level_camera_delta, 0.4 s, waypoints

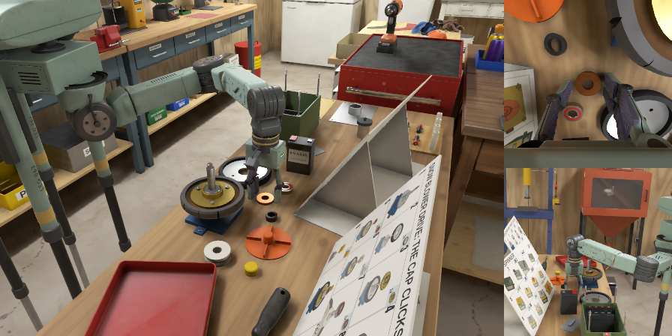R 24 546 763, 0 100 0, -90 0 44, 54. Base. Camera 570, -1 53 85, 100 2 0

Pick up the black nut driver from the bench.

R501434492496500504500 B500500500
